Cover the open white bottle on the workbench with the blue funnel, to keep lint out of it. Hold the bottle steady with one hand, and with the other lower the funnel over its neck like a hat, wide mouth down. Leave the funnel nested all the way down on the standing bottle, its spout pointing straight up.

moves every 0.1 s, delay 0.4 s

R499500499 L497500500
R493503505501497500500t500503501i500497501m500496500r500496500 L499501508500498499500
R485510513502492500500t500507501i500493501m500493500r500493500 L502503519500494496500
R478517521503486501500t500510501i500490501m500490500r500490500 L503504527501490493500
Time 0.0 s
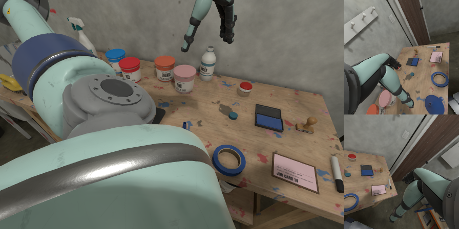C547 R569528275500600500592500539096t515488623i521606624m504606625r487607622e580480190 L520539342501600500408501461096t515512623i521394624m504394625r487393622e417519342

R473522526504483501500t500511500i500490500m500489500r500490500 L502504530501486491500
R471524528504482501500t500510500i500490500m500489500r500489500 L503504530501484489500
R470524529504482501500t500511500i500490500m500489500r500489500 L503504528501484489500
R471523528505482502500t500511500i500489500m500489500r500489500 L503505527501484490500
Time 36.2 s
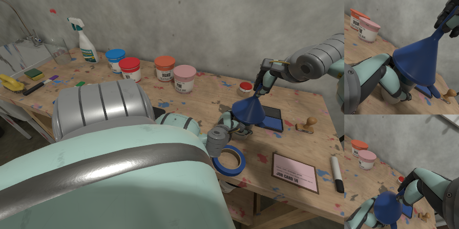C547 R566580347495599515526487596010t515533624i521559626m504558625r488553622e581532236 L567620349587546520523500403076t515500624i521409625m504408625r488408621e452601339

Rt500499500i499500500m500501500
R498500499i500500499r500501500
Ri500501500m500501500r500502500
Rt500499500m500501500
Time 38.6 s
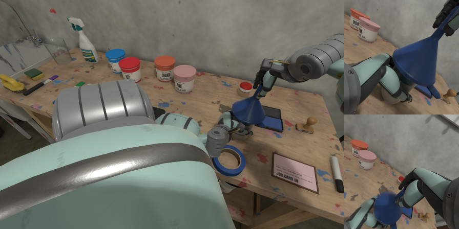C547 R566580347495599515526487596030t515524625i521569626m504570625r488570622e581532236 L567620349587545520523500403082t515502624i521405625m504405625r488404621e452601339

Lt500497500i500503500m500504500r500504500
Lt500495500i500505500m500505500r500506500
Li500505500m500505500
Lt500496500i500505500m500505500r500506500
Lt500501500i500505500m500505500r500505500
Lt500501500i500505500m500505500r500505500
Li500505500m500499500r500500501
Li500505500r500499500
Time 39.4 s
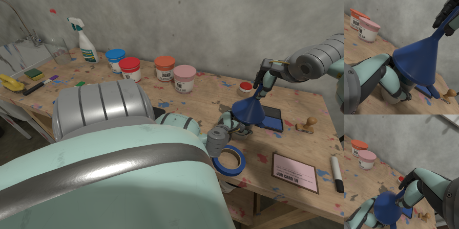C547 R566580347495599515526487596030t515524625i521569626m504570625r488570622e581532236 L567620349587545520523500403072t515497624i521410625m504410625r488410621e452601339

Lt500498500i500501500m500501500r500501500
Lt500493501i500502500m500503500r500501500
Lt500488501i500505500m500505500r500501500
Lt501487501i500506500r500502500
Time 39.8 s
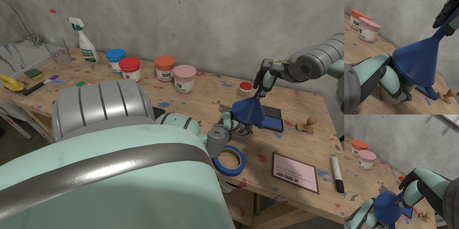C547 R566580347495599515526487596030t515524625i521569626m504570625r488570622e581532236 L567620349587545520523500403071t515500624i521415625m504411625r488412622e452601339

Li500507500
Lm500504500
Lt500489500
Lr500502500
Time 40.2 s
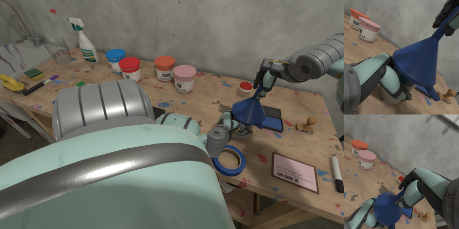C547 R566580347495599515526487596030t515524625i521569626m504570625r488570622e581532236 L567620349587545520523500403068t515497625i521415625m504413625r488413622e452601339

hold
hold
R498489498i500501500r500501500
R498479498t500496500i500505500m500504500r500504500
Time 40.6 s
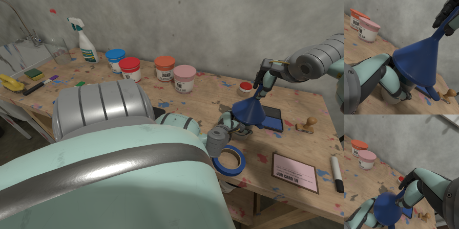C547 R566580347495599515526487596030t515524625i521569626m504570625r488570622e581532236 L567620349587545520523500403068t515497625i521416625m504414626r488413622e452601339

R498471499t500493500i500507500m500507500r500507500
R498467498
R497468494
R496472489
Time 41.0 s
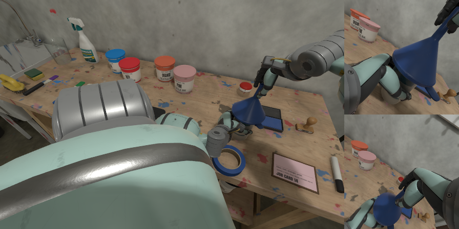C547 R566576347495599515526487596032t515523625i521570626m504570625r488571622e581530236 L567620349587545520523500403068t515497625i521416625m504414626r488413622e452601339

R493480478
R490487467 L498499500
R489493463 L498493503
R489496464 L498485507500499500500
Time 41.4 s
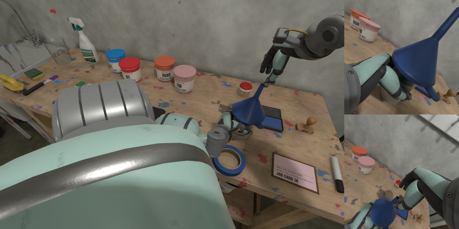C547 R566563345495599515526487596044t515517625i522576626m504577625r488577622e581523234 L567620349587545520523500403068t515497625i521416625m504414626r488414622e452601338

R490498472 L498478514500498499500
R493499481 L497475521500495499500t503489501m500504499
R495500489 L497479531500489500500e520500507
L499487540501484500500e527506503
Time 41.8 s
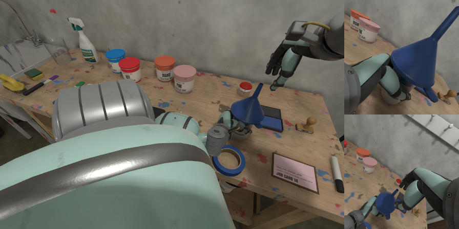C547 R562560331495599515526487596044t515517625i522576626m504577625r488577622e588518223 L567617351586546521523500403067t513497624i521416625m504413626r487414622e451600340

L501494545501482500500e531511499
L501497547500481500500e534512497
R498499499 L500498547500481500500e537510497
L500497546501481500500e539508498
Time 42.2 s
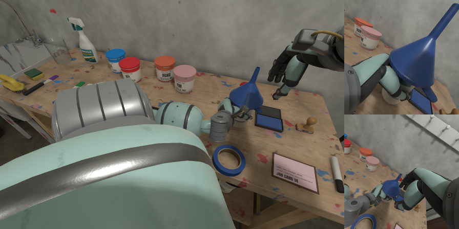C547 R561560326495599515526487596044t515517625i522576626m504577625r488577622e590517220 L567610364583545533537500407068t514497625i521416625m504413625r487414622e456598343

L499497546501481500500e541506498
L499498547500481500500e544504499
L499498547500481500500t503489500r500502500e545500500
L498499546500481500500e547497500
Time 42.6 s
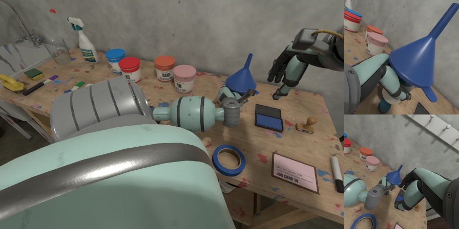C547 R560560326495599514526487596044t515517625i522576626m504577625r488577622e590517220 L567610385571545555561500421068t514497625i521416625m504413625r487414622e466601342

L496498547501481500500e548493500
L494498546501481500500e550489501
L491498545501481500500e550484501
L488498545500482500500e550480502
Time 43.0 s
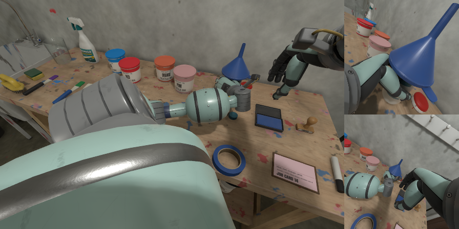C547 R560559326495599514526488596044t515517625i522576626m504577625r488577622e590517220 L567610406552546572581500441067t515497625i521416625m504413625r487414622e481601342

L486499541500488500500e540479504
L485501537500493499500
L485505530
L486510523
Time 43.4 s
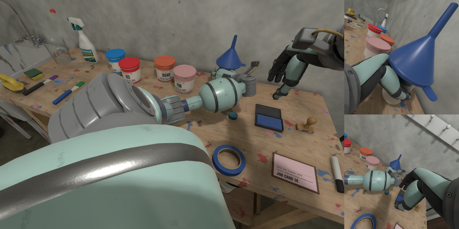C547 R560559326495599514526487596044t515517625i522576626m504577625r488577622e590517220 L564610427530545584594500466067t515497624i521416625m504413625r487414622e496595343

L489514514
L493514507
L496511501
L496507499t501492501i500505500m500503500
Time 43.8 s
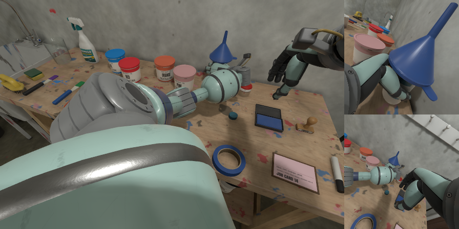C547 R560559326495599514526487596044t515517625i522576626m504577625r488577622e590517220 L559614441525545585596500472067t515497624i521416625m504414625r487414622e501590346

L496503498t500497500i500502500m500501500r500501500
Lt499500500i500499500m500499500r500499500
Lt499500500
L497499497t500500501i500499500m500499500r500498500
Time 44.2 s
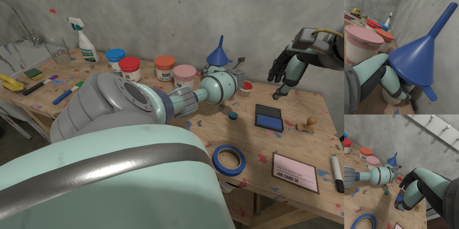C547 R560559326495599514526488596044t515517625i522576626m504577625r488577622e590517220 L557620444526545585596500471068t515497625i521415626m504413625r487414622e503590345

Lt501500500i500499500m500499500
Lt501502500i500497500m500497500r500497500
Lt501506500i500490500m500492500r500492500
Lt501510499i500488500m500489500r500489500
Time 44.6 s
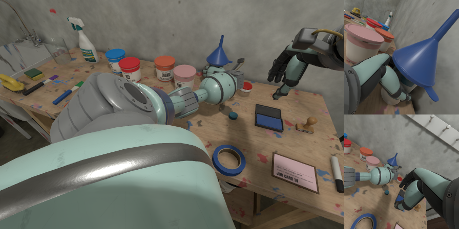C547 R560559326495599514526487596044t515517625i522576626m504577625r488577622e590517220 L558620444526545585596500471071t514499624i521414626m504412626r487413622e503590345

Lt500507500i500490500m500491500r500490500
Lt500502500
hold
L497497496t500501500i500497500m500497500r500497500
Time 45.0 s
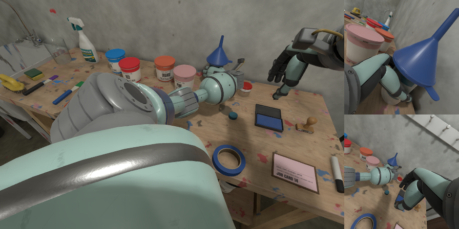C547 R560559326495599514526487596044t515517625i522576626m504577625r488577622e590517220 L558620444526545585596500471086t515506625i521405626m504405626r487405622e503590345

L496493486t500504499i500494499m500494500r500493500
L496487475
L499481464
L502476457e498507495
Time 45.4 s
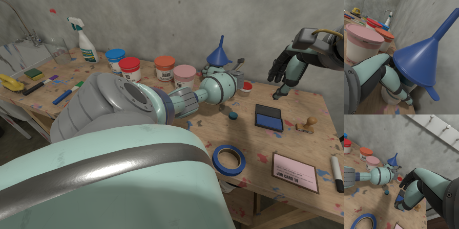C547 R560559326495599514526487596044t515517625i522576626m504577625r488577622e590517220 L558620444526545585596500471094t515508624i521399626m504399626r487399622e503591345

L506476457e505506492
L508479462e515509486
L507484472e520510483
L504489480e520508484
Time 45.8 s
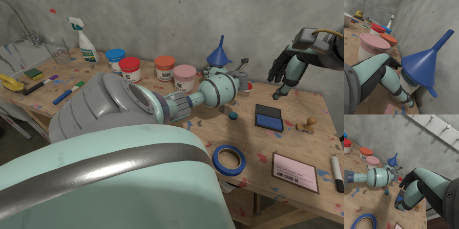C547 R560559326495599514526487596044t515517625i522576626m504577625r488577622e590517220 L558613430526545585596500471096t515512623i521396625m504394626r487393622e495596344

L501493490e517503490
L499497496
hold
hold
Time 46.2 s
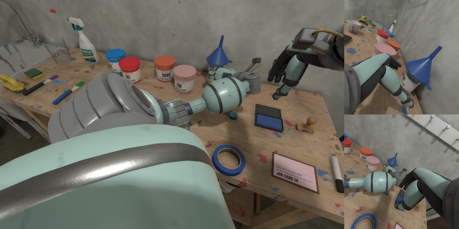C547 R560559326495599514526487596044t515517625i522576626m504577625r488577622e590517220 L561606418526546585596500471096t515512623i521396625m504394626r487393622e497601339

hold
hold
hold
hold
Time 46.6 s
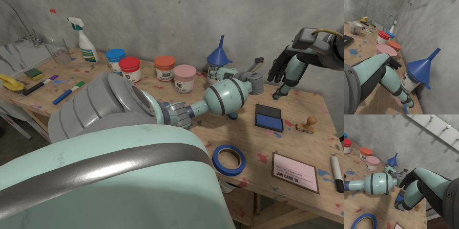C547 R560559326495599514526487596044t515517625i522576626m504577625r488577622e590517220 L561605417526545585596500472096t515512623i521396625m504394626r487393622e497601338

hold
hold
hold
hold
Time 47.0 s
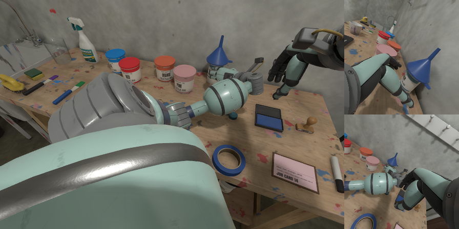C547 R560559326495599514526487596044t515517625i522576626m504577625r488577622e590517220 L561605417525545585596500472096t515512623i521396625m504394626r487393622e497601338

hold
hold
hold
hold
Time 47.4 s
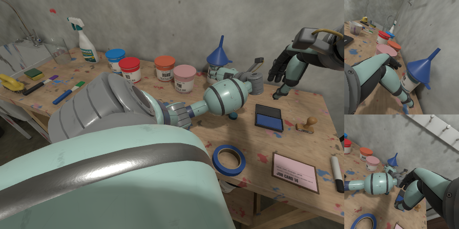C547 R560559326495599514526487596044t515517625i522576626m504577625r488577622e590517220 L561605417525545585596500472096t515512623i521396625m504394626r487393622e497601338

done
